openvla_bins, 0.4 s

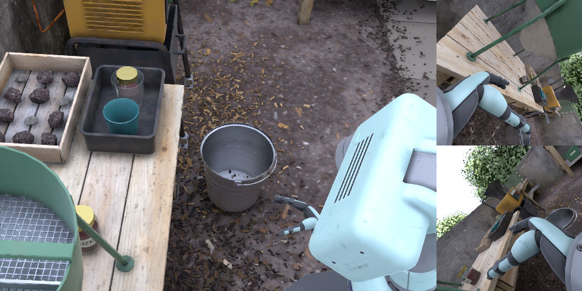R 147 163 1159, -99 -7 -12, -4 -67 74, 81, tips 13 -10 103, 18 89 104, 3 90 105. L -28 471 834, 8 -82 57, 92 -16 -36, 81, tips 13 10 103, 18 -89 104, 3 -89 105. Camera 1093, 6 -65 -76

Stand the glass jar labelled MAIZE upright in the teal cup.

128 128 128 128 128 128 255 128 128 128 128 128 128 128 128 128 128 128 128 128 128 128 255 128 128 128 128 128 128 128 128 128
